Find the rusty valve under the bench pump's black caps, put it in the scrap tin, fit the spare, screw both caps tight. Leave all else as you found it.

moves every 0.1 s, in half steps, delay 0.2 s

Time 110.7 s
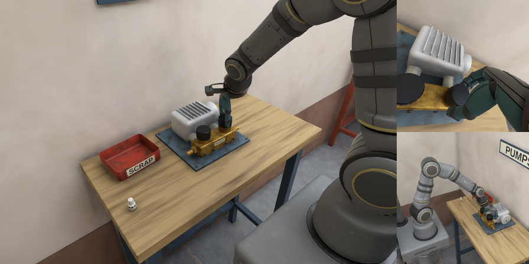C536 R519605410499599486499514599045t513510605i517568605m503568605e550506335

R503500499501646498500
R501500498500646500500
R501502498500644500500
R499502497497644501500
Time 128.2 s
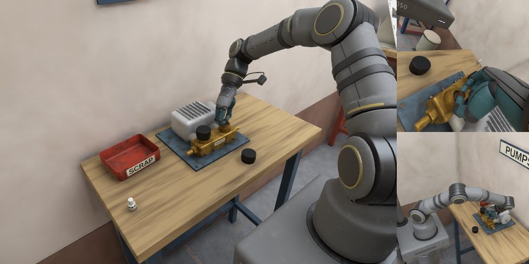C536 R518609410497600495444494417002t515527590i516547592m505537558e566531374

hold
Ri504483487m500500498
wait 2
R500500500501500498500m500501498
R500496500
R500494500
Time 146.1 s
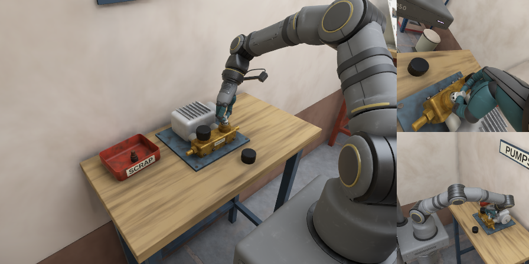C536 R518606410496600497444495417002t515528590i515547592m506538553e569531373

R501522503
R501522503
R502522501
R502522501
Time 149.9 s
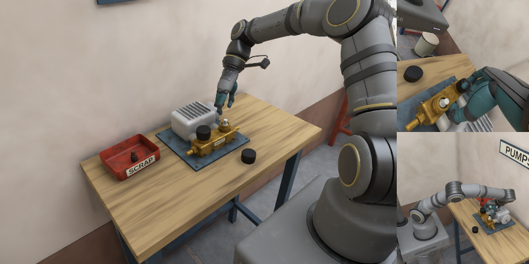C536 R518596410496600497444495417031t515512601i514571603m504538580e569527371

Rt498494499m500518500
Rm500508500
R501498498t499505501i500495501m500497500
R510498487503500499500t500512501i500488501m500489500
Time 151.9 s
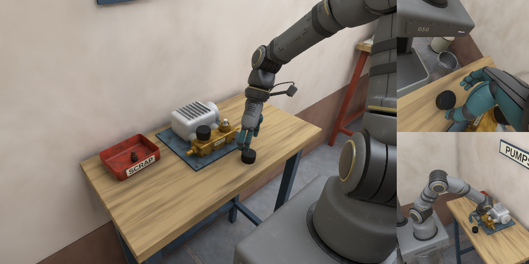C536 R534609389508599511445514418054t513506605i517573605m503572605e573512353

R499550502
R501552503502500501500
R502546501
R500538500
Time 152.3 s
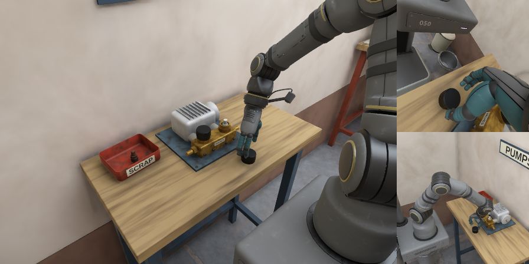C536 R534615389508599511445513417054t513506605i517573605m503572605e574514356

R500524500
hold
hold
hold
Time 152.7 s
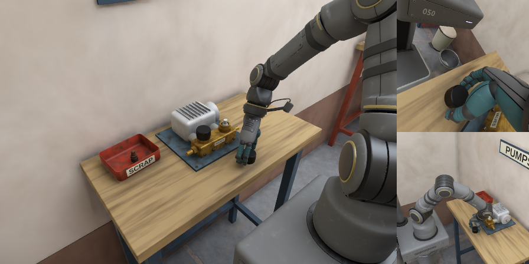C536 R534621389507599512445514418054t513506605i517573605m503572605e574517360

Rt500501500i500498500m500497500
Rt500507500i500492500m500492500
Rt500510500i500489500m500489500
Rt500510500i500490500m500495500
Rt500503500i500495500m500495500
Ri500498500m500499500
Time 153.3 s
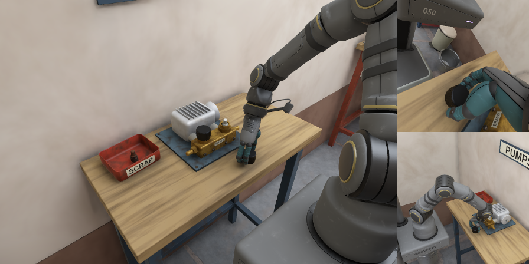C536 R534622389507599512445514418043t513511605i517566606m503566605e574517361

Rt501506499i500495499m500498499
Rt501513498i500492498m500497499
Rt501513497i500492498
Rt501515497i500490498m500494499
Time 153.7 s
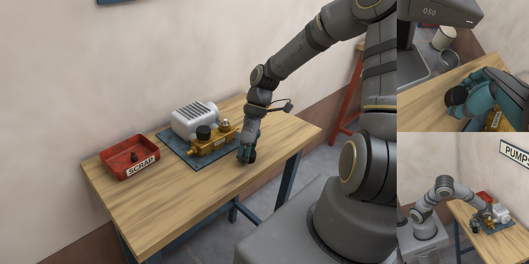C536 R534622389507599512445514418038t513513605i518563606m503563605e574517361

Rt500509499i500492499m500495500
hold
hold
Rt501511498i499493499m500497499
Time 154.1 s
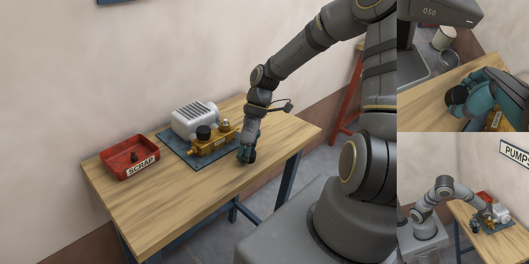C536 R534622389507599512445514418036t513514604i518563605m503562605e574517361

R500496500
R499484502
R499466502
R499442502500496500500
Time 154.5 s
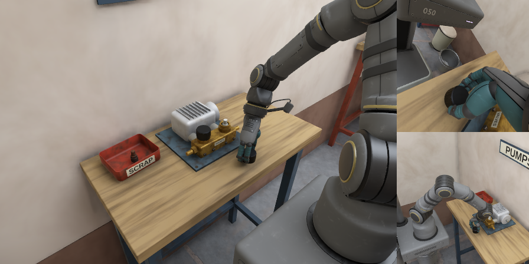C536 R534621389507599512445514418036t513514605i518562606m503562606e574517360

R499422502500490500500
R494400506500474500500t501512498i500492498
R488392516498458499500t501513498i500491498m501495499
R471406539498442499500t501514498i500490498
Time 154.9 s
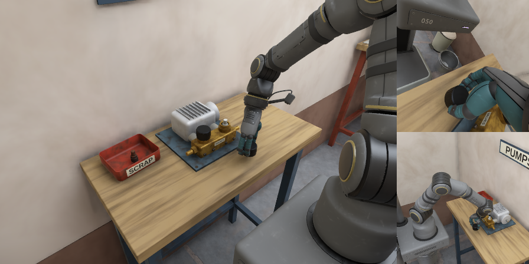C536 R534613389507599512447514416036t513514604i518562606m503562606e574514356

R456436560498434499500m501495498
R447470573500430500500
R445492572500430500500
R453504563500432500500
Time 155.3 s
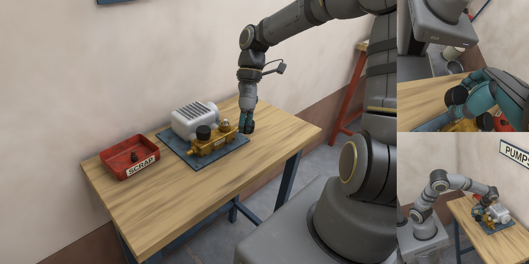C536 R530597395504599513474514404035t513514604i518562605m504562606e571513356

R460506553500434500500
R470506540501438498500
R478504531501444498500
R487502518501462498500
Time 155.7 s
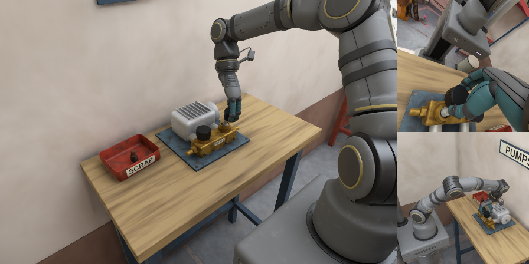C536 R522596406498599513515513402035t513514604i518562605m504561605e563524368

hold
hold
hold
R501512498501484503500t502515497i499491498
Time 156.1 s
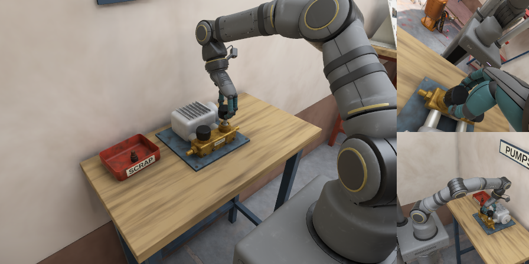C536 R518597410495599512539513409035t513514604i518562605m504561605e558529371

R504524498501468503500
R504534498501458503500
R503532499502462501500
R501528498502474501500
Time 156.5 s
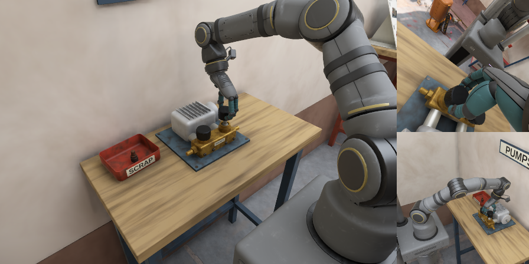C536 R519599410494599512546514412035t513514604i518562605m504562605e558529371

R501520498
hold
hold
R500502500
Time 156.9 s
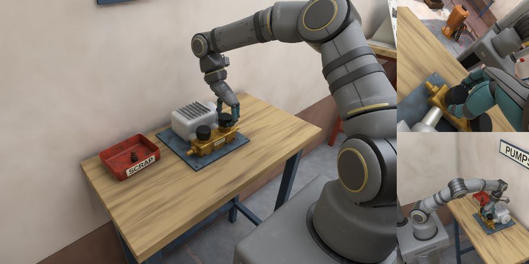C536 R519604410491599512561515422035t514514604i518562605m504561605e558529371

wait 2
R500502500500520500500
R500502500500544500500
R497502501499584502500
R496502500499616502500
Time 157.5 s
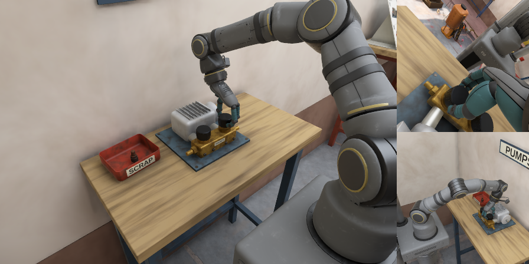C536 R519604410492599512557515419035t513513604i518561605m504561604e558529371

R496502500499636502500
R495502501499644502500
R496502502497646501500
R495502504497648501500
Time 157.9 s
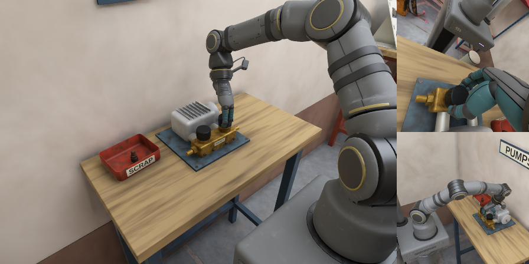C536 R518604409500599515496515401035t513513604i518561605m504561604e562529372

R497502505497648501500
R497502505499648502500
R497502505499648502500
R500502504499648502500
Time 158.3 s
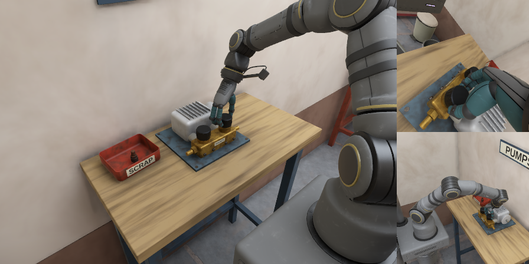C536 R518605410511599509423514438035t513513604i518561605m504561604e568522366

R501502505497648501500
R501502505498646499500
R504502505498634499500
R502502504500622500500
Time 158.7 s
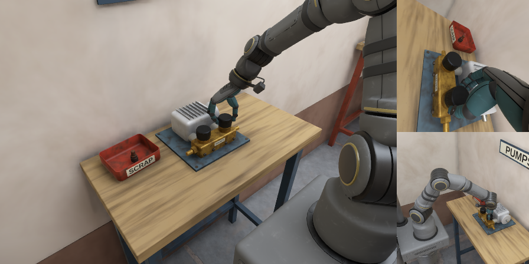C536 R518605410513599497403513519035t512514604i518561605m504561604e569512354

R503502502500612500500
R504502500500606500500
R504502500499602502500
R503502499499602502500
